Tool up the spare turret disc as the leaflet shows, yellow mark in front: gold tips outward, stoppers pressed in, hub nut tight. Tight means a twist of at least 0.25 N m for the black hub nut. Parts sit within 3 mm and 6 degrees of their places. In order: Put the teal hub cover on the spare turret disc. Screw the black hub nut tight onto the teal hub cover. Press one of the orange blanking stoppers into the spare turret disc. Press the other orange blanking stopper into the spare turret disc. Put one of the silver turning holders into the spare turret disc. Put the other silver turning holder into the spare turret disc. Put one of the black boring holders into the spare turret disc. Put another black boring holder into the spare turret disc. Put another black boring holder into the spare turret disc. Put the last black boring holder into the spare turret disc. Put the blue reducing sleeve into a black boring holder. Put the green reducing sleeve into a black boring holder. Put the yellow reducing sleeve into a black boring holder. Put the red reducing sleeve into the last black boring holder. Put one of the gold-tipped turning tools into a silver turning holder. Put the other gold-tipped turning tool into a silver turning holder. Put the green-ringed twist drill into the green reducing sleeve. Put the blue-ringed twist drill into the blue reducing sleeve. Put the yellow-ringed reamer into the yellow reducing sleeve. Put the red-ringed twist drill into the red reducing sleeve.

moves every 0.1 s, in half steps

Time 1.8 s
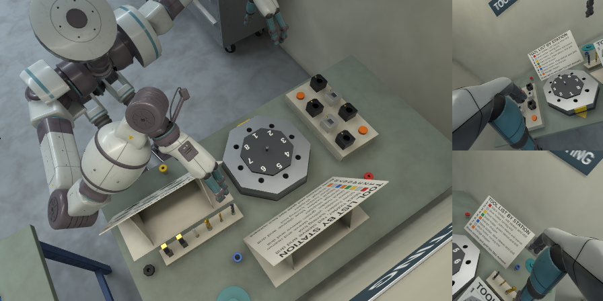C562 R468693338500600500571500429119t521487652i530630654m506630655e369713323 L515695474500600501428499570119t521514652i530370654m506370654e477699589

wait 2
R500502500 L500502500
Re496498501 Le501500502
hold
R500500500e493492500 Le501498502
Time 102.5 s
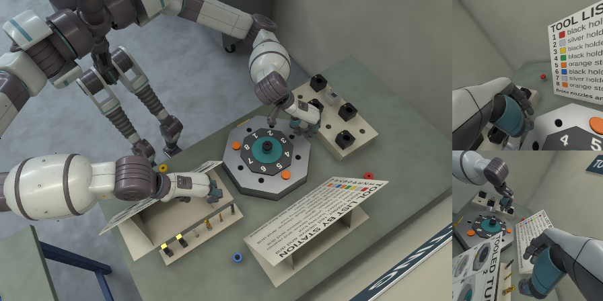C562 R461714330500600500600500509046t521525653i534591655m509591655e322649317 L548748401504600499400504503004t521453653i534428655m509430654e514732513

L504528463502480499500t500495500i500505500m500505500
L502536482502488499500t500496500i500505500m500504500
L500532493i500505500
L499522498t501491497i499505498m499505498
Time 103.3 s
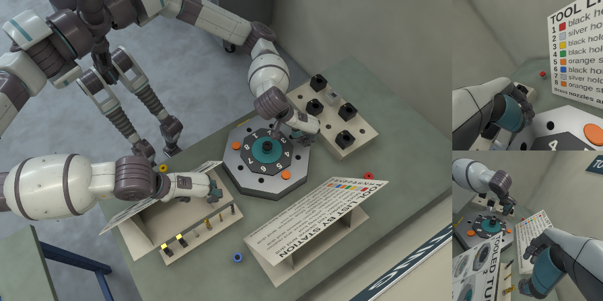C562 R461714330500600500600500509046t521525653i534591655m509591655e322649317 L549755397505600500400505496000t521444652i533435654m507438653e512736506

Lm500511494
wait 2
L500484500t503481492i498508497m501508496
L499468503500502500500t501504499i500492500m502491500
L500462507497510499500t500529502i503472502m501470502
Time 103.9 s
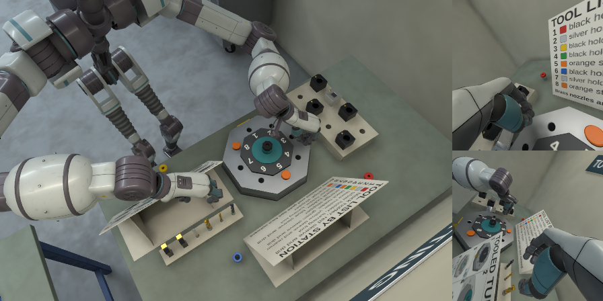C562 R461714330500600500600500509046t521525653i534591655m509591655e322649317 L549752397505600500400505497000t522445651i533433654m508436653e513735506

L501470516496516501500t500536502i503471501m501465502
L502484525494524502500t499532501i500477500m501475501e509484559
L503496529493532500500t500516500m501489500
L502502532492536498500
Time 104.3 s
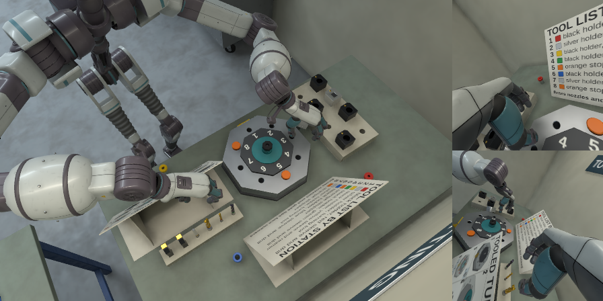C562 R461714330500600500600500509046t521525653i534591655m509591655e322649317 L549748401505600496401505514058t521481653i534403655m509402655e514731517

L502502532489536498500m500499500
L502502532489536498500
L502502532489538498500
L502502532488538496500
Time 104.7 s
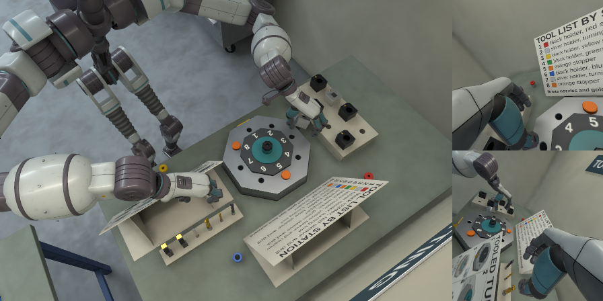C562 R461714330500600500600500509046t521525653i534591655m509591655e322649317 L550748407504599488409509540061t522483654i534402655m509401655e513728536

L503502534488536496500e489464594
L502504535489536495500e488458590
L502502532489538495500e488456585
L502502532488536493500e486454579
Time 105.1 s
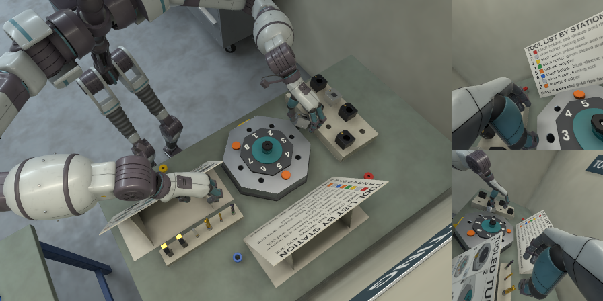C562 R461714330500600500600500509046t521525653i534591655m509591655e322649317 L550749414504598480423516562061t522483654i534402655m509401655e511720554

L505502533488536493500
L503504534488536493500
L503504534490536492500
L502504532489536491500
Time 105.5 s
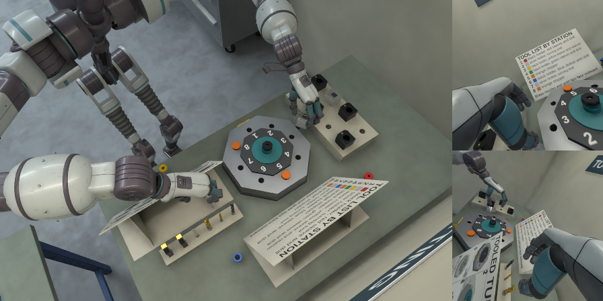C562 R461714330500600500600500509046t521525653i534591655m509591655e322649317 L550749420504596472443525579061t522483654i534402655m509401655e508709568

L502504532489536491500
L503506534489536491500
L505502533489534491500
L506502530489532488500
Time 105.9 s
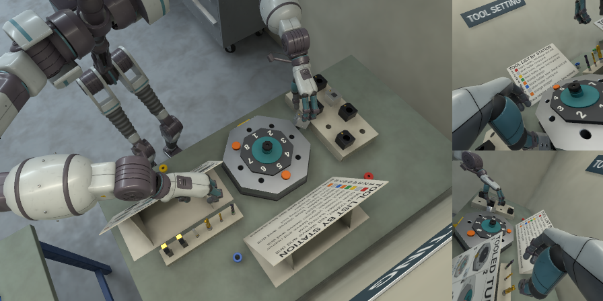C562 R461714330500600500600500509046t521525653i534591655m509591655e322649317 L551750427503593464468535588061t522483654i534402655m509401655e506698577

L506504530489532488500
L506506530491532489500e486512514
L505506528492530488500e482530512
L502516525492526488500e482536509
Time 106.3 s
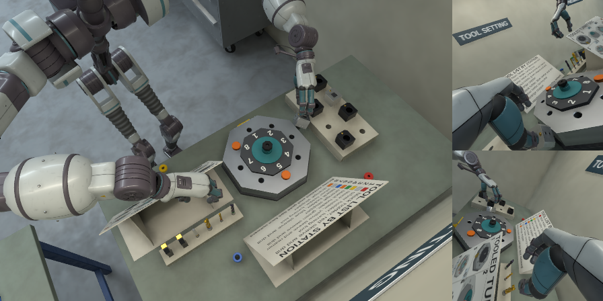C562 R461714330500600500600500509046t521525653i534591655m509591655e322649317 L551750433503590457493543590061t522483654i534402655m509401655e503699581

L503526519494520492500e487536502
L502536511497512495500e491536497
L502536503e492530496
L499528503500502500500e494520499
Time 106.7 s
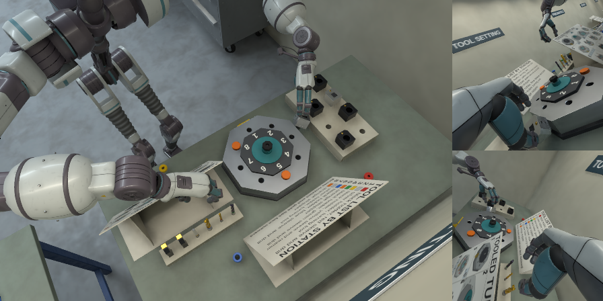C562 R461714330500600500600500509046t521525653i534591655m509591655e322649317 L552757435502589454503546589061t522483654i534402655m509401655e501706581

Le499506498
L500502500
hold
hold
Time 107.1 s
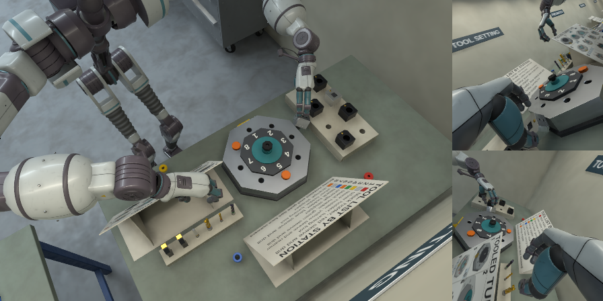C562 R461714330500600500600500509046t521525653i534591655m509591655e322649317 L552758435502589454504546589061t522483654i534402655m509401655e501707580

hold
hold
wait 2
L498510494
L498524489
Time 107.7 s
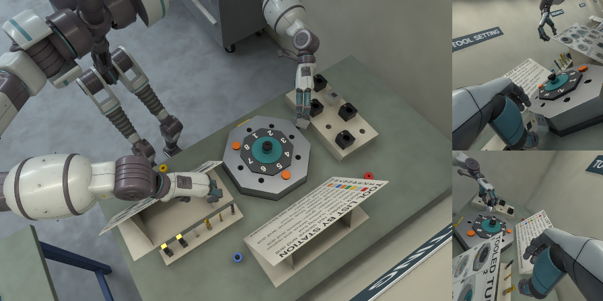C562 R461714330500600500600500509046t521525653i534591655m509591655e322649317 L551759434502589454504546589061t522483654i534402655m509401655e501707580

L499534484
L501536480
L500532483
L501522487
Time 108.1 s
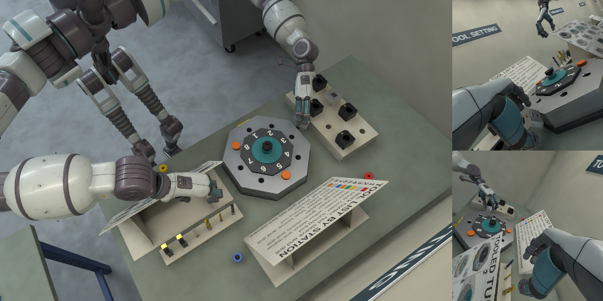C562 R461714330500600500600500509046t521525653i534591655m509591655e322649317 L552766431502589454504546589061t522483654i534402655m509401655e500714576

L501510494
hold
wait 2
Lt500497500i500502500m500502500
Lt500494500i500505500m500505500
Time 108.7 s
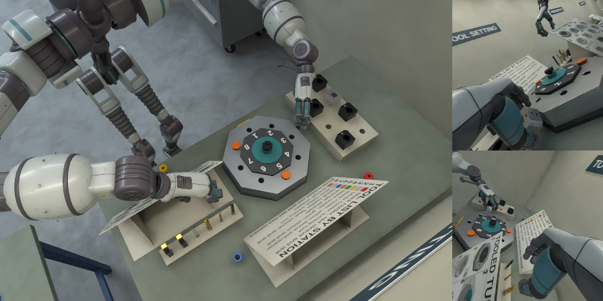C562 R461714330500600500600500509046t521525653i534591655m509591655e322649317 L552767431502589454504546589059t522482654i534403655m509402655e500716575

Li500505500m500505500
Lt500495500i500505500m500505500
Lt500496500i500505500m500505500
Lt500501500i500505500m500505500
Lt500500499i500501500m500501500
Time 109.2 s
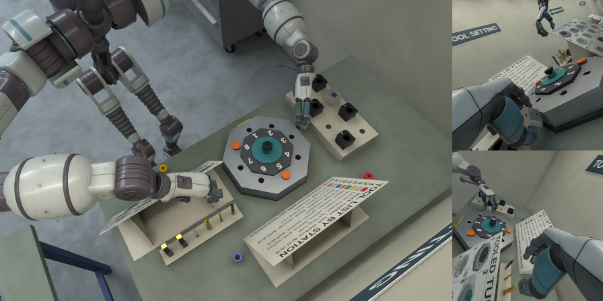C562 R461714330500600500600500509046t521525653i534591655m509591655e322649317 L552767430502589454504546589048t522478654i534410655m509409655e500716575

Lt501487498i499506499m500506498
Lt502472494i499511497m499511496
Lt503464490i498516496m499516494
L500498500
L500492500t503465490i499518496m499517495
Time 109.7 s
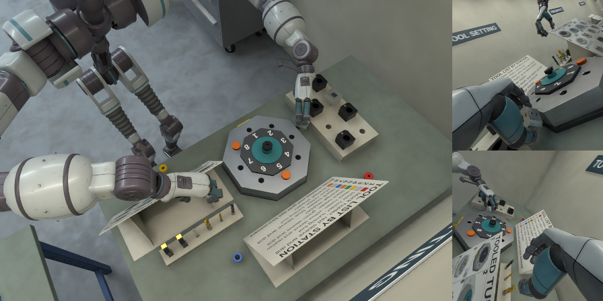C562 R461714330500600500600500509046t521525653i534591655m509591655e322649317 L551767431502589454504546589044t522474653i533410654m509410654e500716575

L501484502i499518496
L503478501
L501476502
L499484503
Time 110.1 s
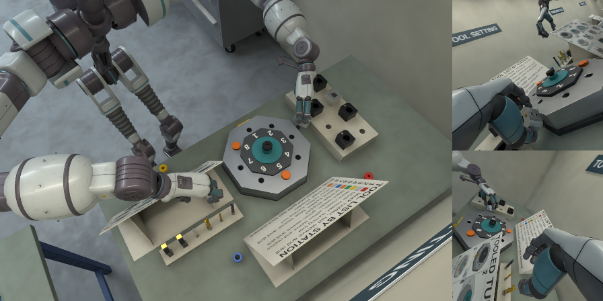C562 R461714330500600500600500509046t521525653i534591655m509591655e322649317 L552765431502589454504546589044t522475653i534411654m509411654e501714576

L499486503
Le503492501
hold
hold
hold
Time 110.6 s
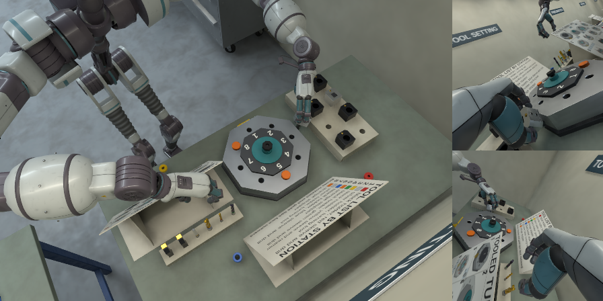C562 R461714330500600500600500509046t521525653i534591655m509591655e322649317 L552764431502589454504545589044t522475653i534411654m509411654e501713576

hold
hold
L497494502
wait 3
L498480501
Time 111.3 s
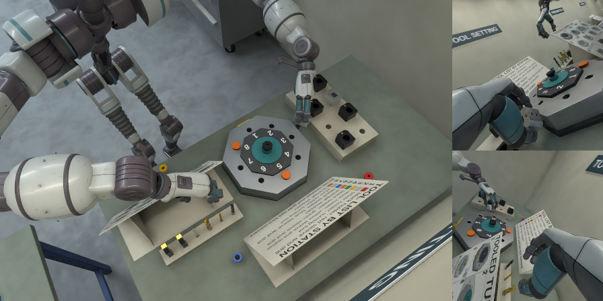C562 R461714330500600500600500509046t521525653i534591655m509591655e322649317 L552764431502589454504546589044t522475653i534411654m509411654e501713576

L498464501
L498446501499504498500
L493440500501508497500e509474503
L490446499500514493500e511482498
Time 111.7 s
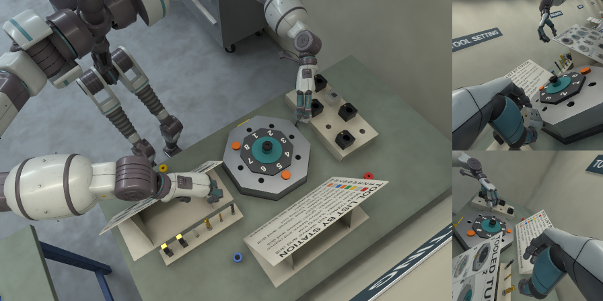C562 R461714330500600500600500509046t521525653i534591655m509591655e322649317 L551755431502589454507545589044t522475653i534411654m509411655e502709577

L487462499501522490500e508498490
L482480498501528490500e507516481
L481486496501532487500e508522476
L477492498503534486500e508524473
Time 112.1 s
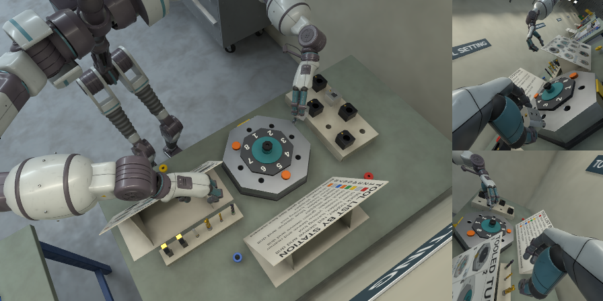C562 R461714330500600500600500509046t521525653i534591655m509591655e322649317 L548750430500589455527543586044t522475653i534411654m509411655e504711574

L479488497502536484500e512520471
L479490497502536484500e513518469
L478490496501534487500e514518467
L479488497501534487500e514514467
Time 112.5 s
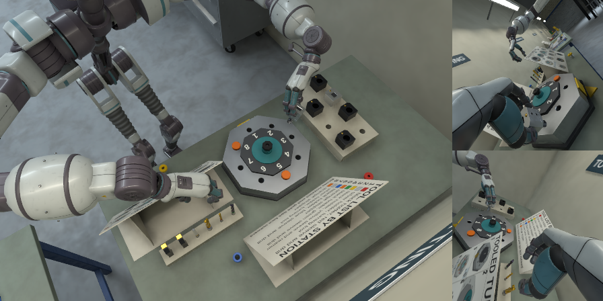C562 R461714330500600500600500509046t521525653i534591655m509591655e322649317 L543749430499590456553538576044t522475653i534411654m508411655e506715568

L479490497501536487500e514512467
L477490498503536486500
L476488497502536484500
L478488496500534486500
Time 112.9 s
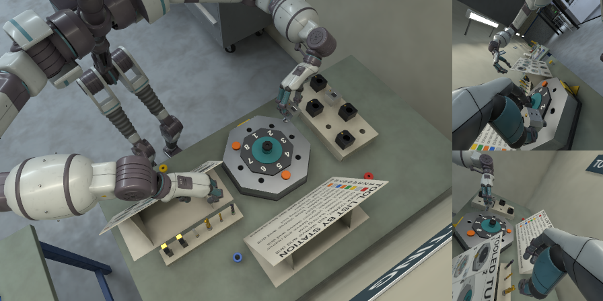C562 R461714330500600500600500509046t521525653i534591655m509591655e322649317 L539748429497590457575531559044t522475653i534411654m508411655e509718561

L479490497501534487500
L479490497501536487500
L479490497500536486500
L478490496500536486500
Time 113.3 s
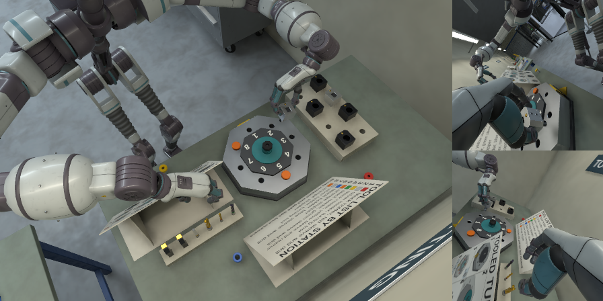C562 R461714330500600500600500509046t521525653i534591655m509591655e322649317 L534746428495590458590523537044t522475653i534411654m508411655e511720553

L476490497501536487500
L476488497499536488500e515496466
L479488497499534488500
L479488497500534486500
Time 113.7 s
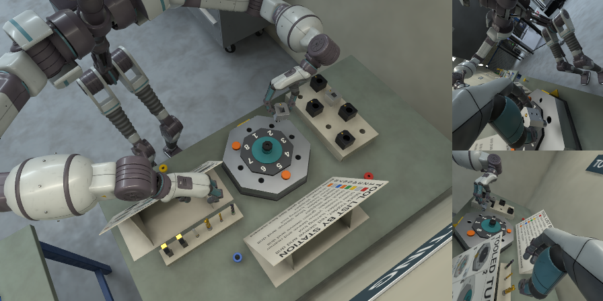C562 R461714330500600500600500509046t521525653i534591655m509591655e322649317 L530745428492591459598514512044t522475653i534411654m508411655e514720546

L476490497500536486500
L478490496499534488500t501464489m500516494
L481492496499532488500
L483506500499526491500
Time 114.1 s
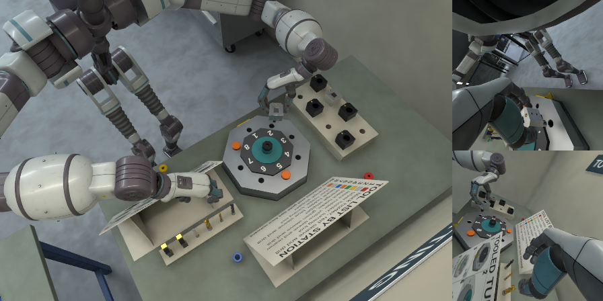C562 R461714330500600500600500509046t521525653i534591655m509591655e322649317 L525744427490591460599505487044t522475653i534411654m509411655e516720539

L488518501498518494500
L493528500501510497500
L497526499
L498516501500502500500
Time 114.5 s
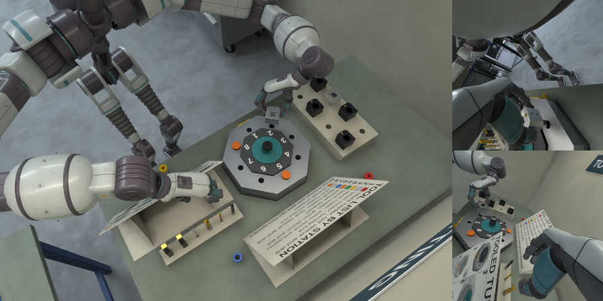C562 R461714330500600500600500509046t521525653i534591655m509591655e322649317 L523750427489591461598502478044t522475653i534411654m509411655e516722537

hold
L498494501
hold
hold
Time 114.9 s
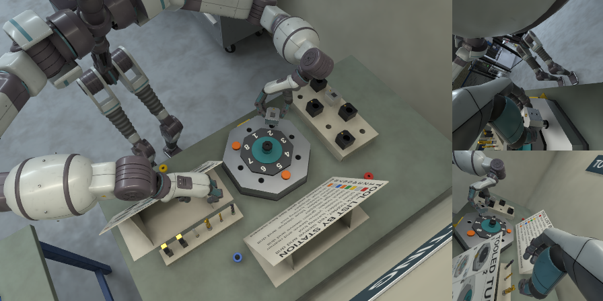C562 R461714330500600500600500509046t521525653i534591655m509591655e322649317 L523751427489591461597502478044t522475653i534411654m509411655e515723537

hold
hold
L498494501499500498500
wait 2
L501496504497500502500
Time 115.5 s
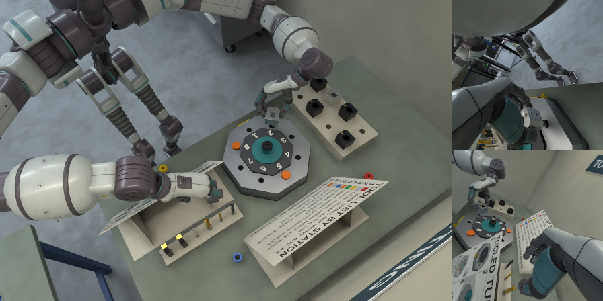C562 R461714330500600500600500509046t521525653i534591655m509591655e322649317 L523751427490591460597501477044t522475653i534411654m509411655e515723537

L503498508492500503500
L503498508492500503500
L501498504495502503500
L501500502
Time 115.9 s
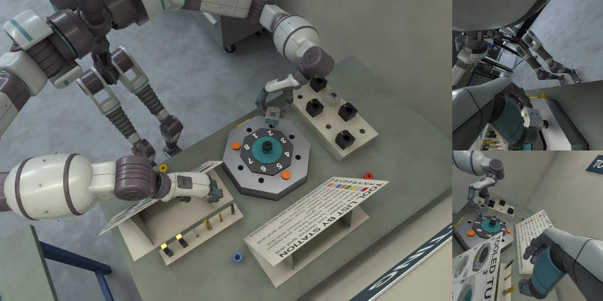C562 R461714330500600500600500509046t521525653i534591655m509591655e322649317 L524752428487589457597503477044t522475653i534411654m509411655e515723539

L500506500
L498514501e497500507
L498520501e497502507
L499530503e494506506
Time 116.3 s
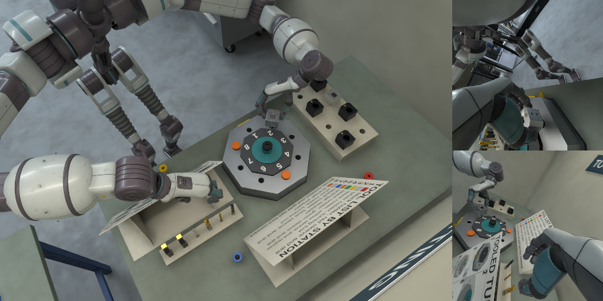C562 R461714330500600500600500509046t521525653i534591655m509591655e322649317 L524756427487589457597503477044t522475653i534411654m509411655e514724540

L501536502e493512504
L500528500e493508504
L498518501
hold
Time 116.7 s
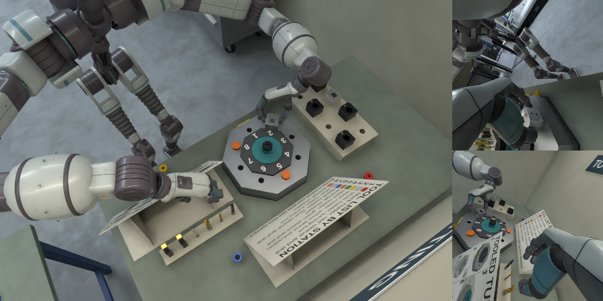C562 R461714330500600500600500509046t521525653i534591655m509591655e322649317 L524763427487589457597503477044t522475653i534411654m509411654e513726540

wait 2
L500500500t501473493i498513497m500513496
Lt500491499i499504500m500504499
Lt500501500i500499500m499500500
Lm500499500
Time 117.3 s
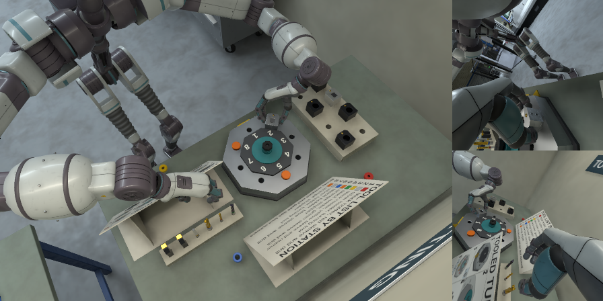C562 R461714330500600500600500509046t521525653i534591655m509591655e322649317 L524763427487589457597503477047t522477653i534410655m509409655e513726540

Li500499500
L500500500500498500500t500500499m500499500
Lt500502500i500497500m500497500
Lt500506500i500493500m500493500
Lt500507500i500492500m500492500
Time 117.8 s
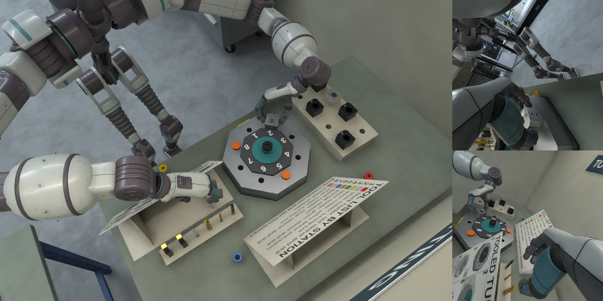C562 R461714330500600500600500509046t521525653i534591655m509591655e322649317 L524763427487589457597503477054t522480653i534406655m509405655e513726540

Lt500504500i500496500m500496500
hold
Lt500499500
hold
L502500499
hold
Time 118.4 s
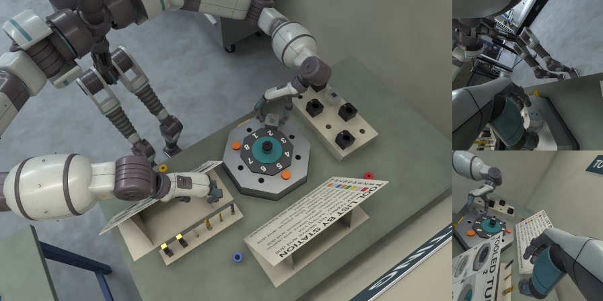C562 R461714330500600500600500509046t521525653i534591655m509591655e322649317 L524763427487589456597503477061t522483653i534401655m509401655e513726540

hold
hold
L500484500t500498500i500501500m500502500
L501466502t500494500i499503500m500503499
L505452504500498500500t500498500i500501500m500501500
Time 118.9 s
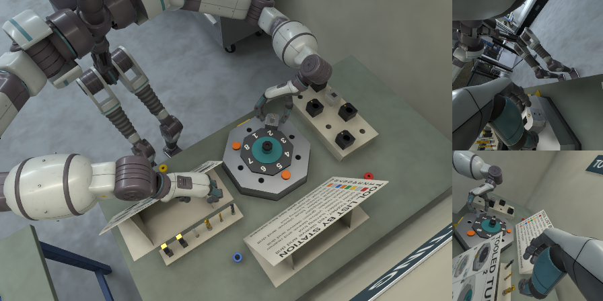C562 R461714330500600500600500509046t521525653i534591655m509591655e322649317 L524759427487589456597503477058t522481653i534403655m509403655e513725540

L513452505504496502500t499500500
L533466514509490503500
L553484522513482506500
L573496530516476506500t500501500
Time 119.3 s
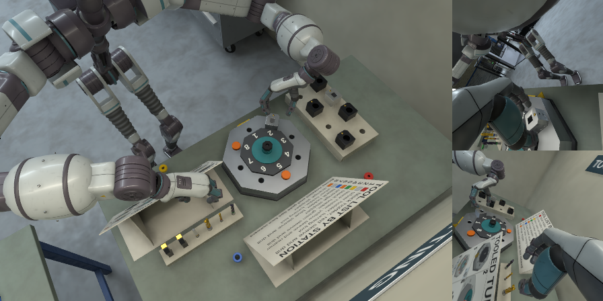C562 R461714330500600500600500509046t521525653i534591655m509591655e322649317 L531752430489591461599506485057t521480653i534403655m509403655e515722540

L586498534521472505500e513474498
L589498536523470506500
L589498536522470504500
L589500536521470503500
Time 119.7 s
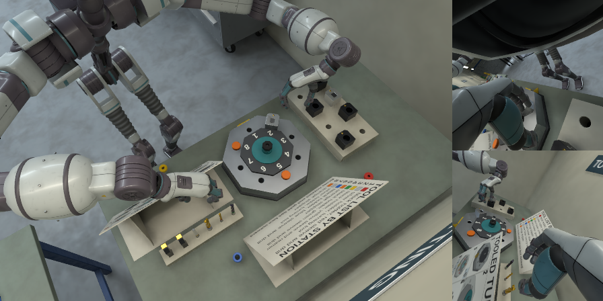C562 R461714330500600500600500509046t521525653i534591655m509591655e322649317 L549752438491596473599512508058t521481653i534403655m509403655e518717538

L589500536522468500500
L589500536522468500500
L589500536521468498500
L589500536522468497500e516470477
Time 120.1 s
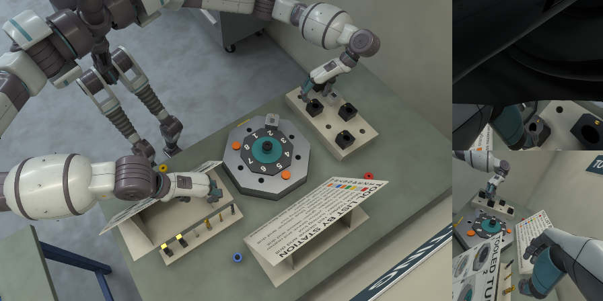C562 R461714330500600500600500509046t521525653i534591655m509591655e322649317 L569752447494599486594510532058t521481653i534403655m509403655e521713533

L588500535521468495500e516468477
L575504529516474494500
L556510523513480494500
L534520511509488496500
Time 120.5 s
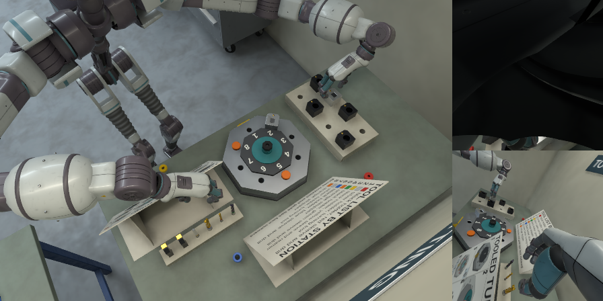C562 R461714330500600500600500509046t521525653i534591655m509591655e322649317 L585753454497600498586504551058t521481653i534403655m509403655e523708528

L518524505505494497500
L506520501
hold
hold
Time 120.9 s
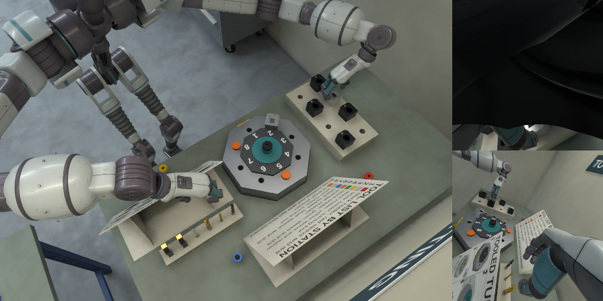C562 R461714330500600500600500509046t521525653i534591655m509591655e322649317 L587757455498600500585502553058t521481653i534403655m509403655e523708527

hold
hold
hold
hold
L500510500500498500500
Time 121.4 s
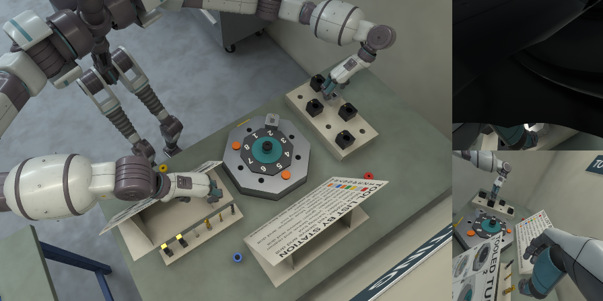C562 R461714330500600500600500509046t521525653i534591655m509591655e322649317 L587757455498600500585501553058t521481653i534403655m509403655e523708527

L498522501
L498534501500498500500
L500538500
L500532500
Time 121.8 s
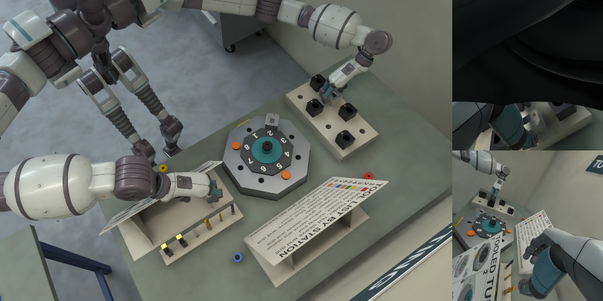C562 R461714330500600500600500509046t521525653i534591655m509591655e322649317 L587764455498600500584501554058t521481653i534403655m509403655e523711527

L502520499
L500510500
L500504500
hold
hold
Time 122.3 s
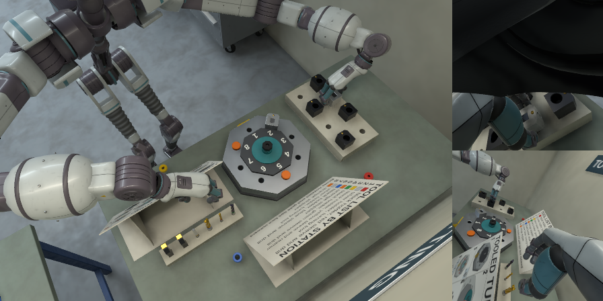C562 R461714330500600500600500509046t521525653i534591655m509591655e322649317 L587766455498600500584501554058t521481653i534403655m509403655e522712527

Lt500498500i500502500m500502500
Lt500495500i500505500m500506500
Li500505500
Lt500496500i500506500m500506500
Lt500496500i500506500m500506500
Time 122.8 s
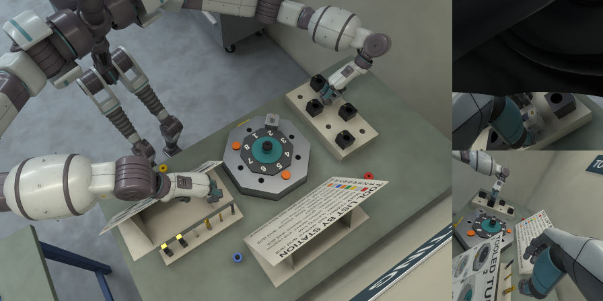C562 R461714330500600500600500509046t521525653i534591655m509591655e322649317 L587766455498600500584501554049t521477653i534408655m509408655e522712527

Lt500501500i500506500m500501500
Lt500494499i499503499m500504498
R500500500 Lt501485497i499506498m499507497
L501498502t502478496i499509498m499510497
L501482502i499510498
